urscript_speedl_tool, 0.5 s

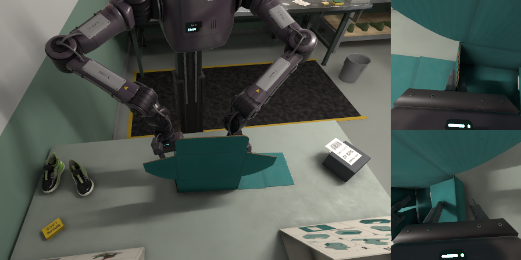R -75 734 477, 26 92 -30, -97 25 -6, 66. L 151 788 469, 6 86 -50, -99 0 -12, 2. Base. Camera 839, -1 75 66, 100 1 0

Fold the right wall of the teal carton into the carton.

speedl(in_tool([-0.014, -0.014, 0.062, -0.45, -0.05, -0.14]), a=5) # right
rq_move(189) # right
speedl(in_tool([0.000, 0.000, -0.001, 0.00, 0.00, 0.00]), a=5) # left
rq_move(255) # left
set_base([0.000, 0.000, -0.003])
